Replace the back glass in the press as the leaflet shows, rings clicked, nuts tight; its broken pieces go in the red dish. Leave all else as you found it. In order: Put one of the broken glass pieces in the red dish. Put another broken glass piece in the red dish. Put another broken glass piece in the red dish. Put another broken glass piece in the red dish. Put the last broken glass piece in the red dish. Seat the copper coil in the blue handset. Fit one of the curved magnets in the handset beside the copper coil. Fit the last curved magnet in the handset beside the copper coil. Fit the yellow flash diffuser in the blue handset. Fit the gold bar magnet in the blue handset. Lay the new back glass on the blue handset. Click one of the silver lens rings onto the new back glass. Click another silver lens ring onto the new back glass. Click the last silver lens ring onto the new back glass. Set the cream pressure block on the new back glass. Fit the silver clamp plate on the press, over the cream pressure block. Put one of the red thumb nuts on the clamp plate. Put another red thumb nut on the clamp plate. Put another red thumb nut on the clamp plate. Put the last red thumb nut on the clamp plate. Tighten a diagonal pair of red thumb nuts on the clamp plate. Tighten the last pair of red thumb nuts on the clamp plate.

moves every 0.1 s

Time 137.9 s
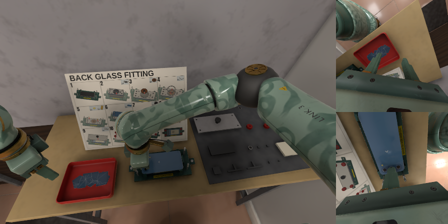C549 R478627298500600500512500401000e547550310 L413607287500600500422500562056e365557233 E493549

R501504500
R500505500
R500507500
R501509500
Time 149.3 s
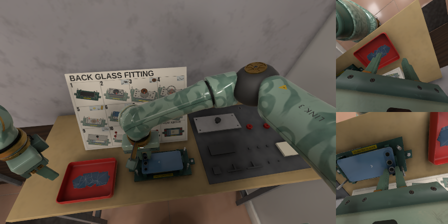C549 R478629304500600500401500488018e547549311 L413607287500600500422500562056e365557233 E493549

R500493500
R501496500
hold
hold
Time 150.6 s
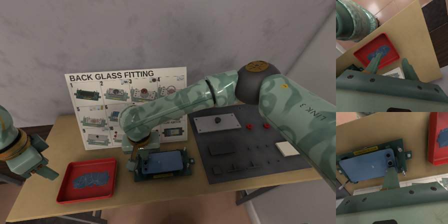C549 R478628303500600500401500488000e547548311 L413607287500600500422500562056e365557233 E493549

R500507499
R500509499
hold
hold
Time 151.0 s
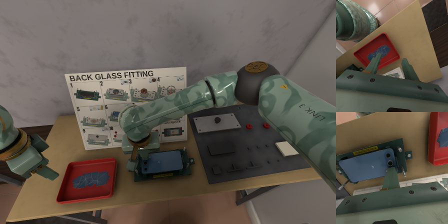C549 R478628304500600500401500488000e547549311 L413607287500600500422500562056e365557234 E493549

R500505499
R500502499
hold
R500502499
hold
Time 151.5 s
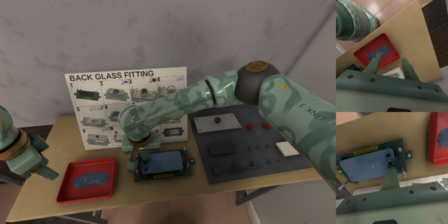C549 R478628303500600500401500488000e547549311 L413607287500600500422500562056e365557233 E493549

hold
hold
R505487500500498500500
R512474503500495500510
R529474509500491500507
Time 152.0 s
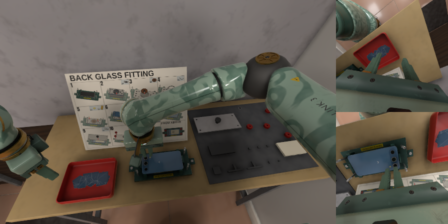C549 R482621305500600501402500483008e551545312 L413607287500600500422500562056e365557233 E493549

R547482515500487500500e550492503
R557490518499483500506
R560497519499481500510
R560500519500480500500
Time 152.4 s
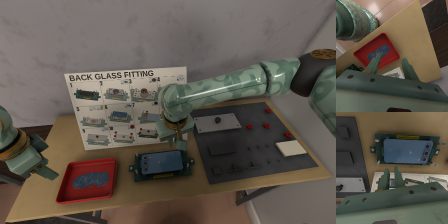C549 R507618313499600500409499458014e575543311 L413607287500600500422500562056e365557233 E493549

R559500519500479499506
R560500521500478499500
R559500523500477500504
R556500527500477500500
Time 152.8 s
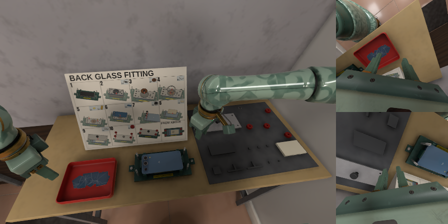C549 R533618323499600500429499430024e599544302 L413607287500600500422500562056e365557233 E493549

R554500532501477499500
R550500536501477499500
R547499540501476500500
R546499543501477500500
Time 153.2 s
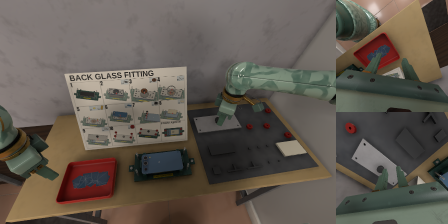C549 R555618340499600500458500409024e610546294 L413607287500600500422500562056e365557233 E493549

R545499544501478499500
R544499544501478499500
R544500544501479500500
R543503543502481500500
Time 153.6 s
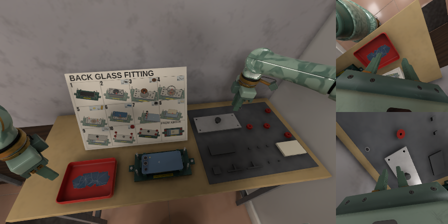C549 R575618359499600499490499401024e608548295 L413607287500600500422500562056e365557233 E493549

R539507540502483499500
R532515534502487499500
R522524524502490499500
R512525513502493499500
